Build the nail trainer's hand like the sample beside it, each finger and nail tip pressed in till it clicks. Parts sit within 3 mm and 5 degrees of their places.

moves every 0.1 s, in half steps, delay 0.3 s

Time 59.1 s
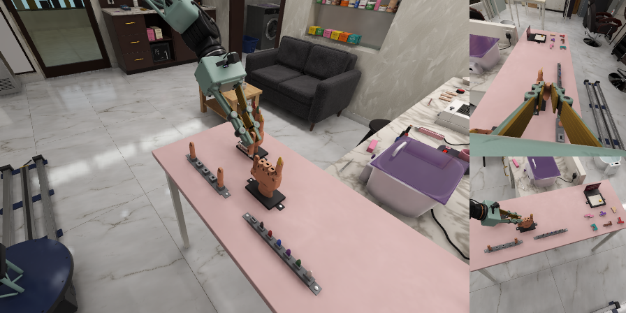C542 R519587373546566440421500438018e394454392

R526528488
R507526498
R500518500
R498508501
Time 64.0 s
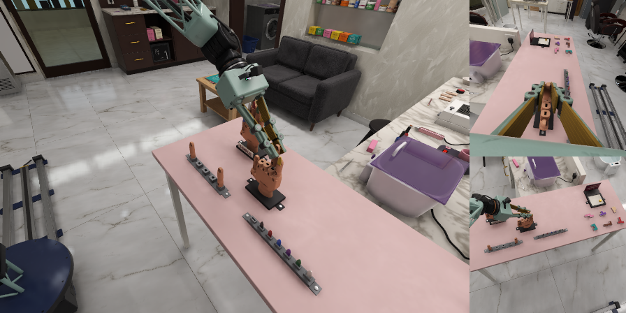C542 R533591366549564441422502437018e402467386

R502506492
R500506492
R498506493
R495506495
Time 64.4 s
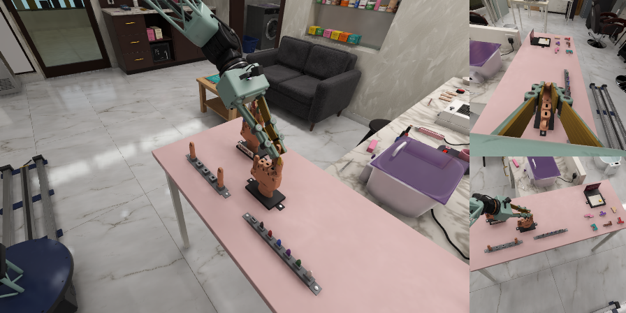C542 R534591366549564442422503437018e402467385

R494506499
R496506499
R496506499
R496508501
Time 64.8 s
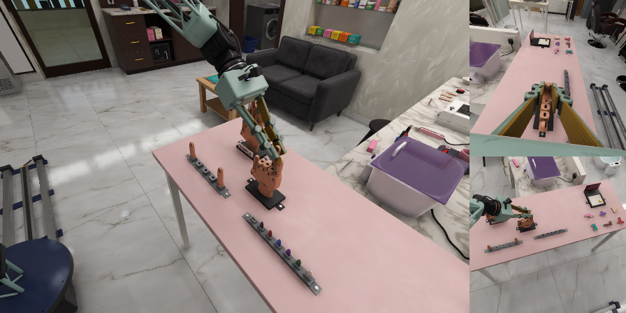C542 R533591365550564442422504437018e402466385

R497508503
R497506505
R500502500
R500500498
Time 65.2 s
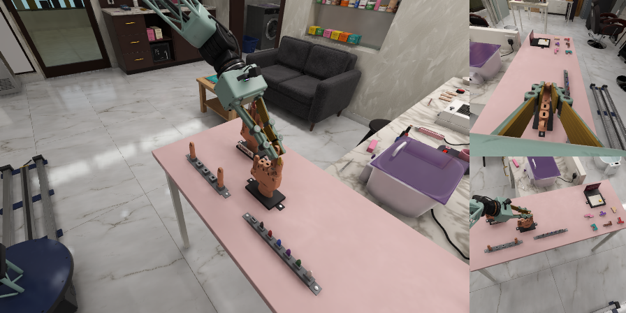C542 R533592365550564442422503437018e402465385

R500506498
R500508500500502502500
R500510500501502502500
R500514500
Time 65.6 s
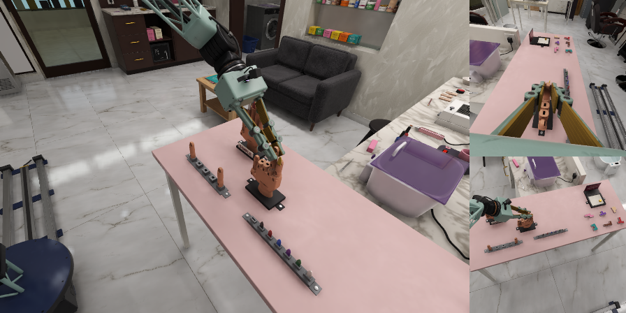C542 R533593365549564442422503437018e402466385

R499512498501500502500
R498514500
R498514500501502504500
R498516500
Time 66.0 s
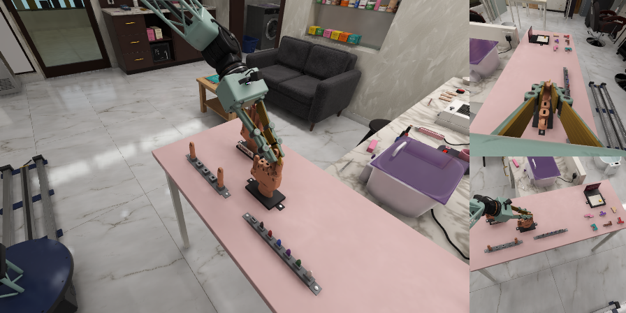C542 R533595365548565441421502438018e403468385

R498514500501500504500
hold
R497512497501502502500
R499512498
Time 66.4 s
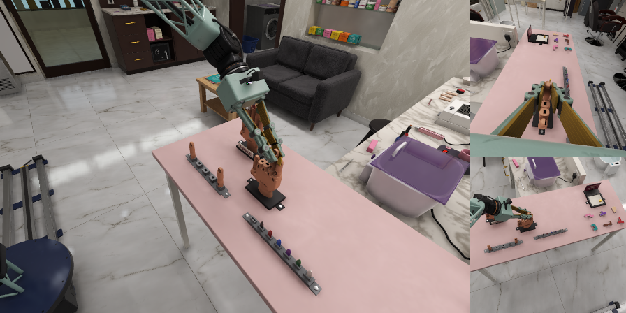C542 R533595365547566441421501439018e403469385

R500502500500500500500
hold
hold
hold
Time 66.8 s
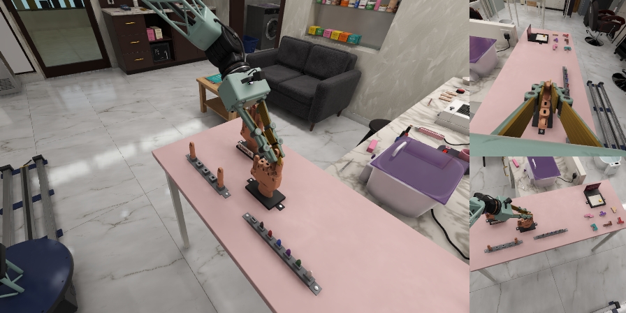C542 R533595365546566441421500439018e403470385

hold
R500502500500500500510
R500502500500500500509
hold
hold
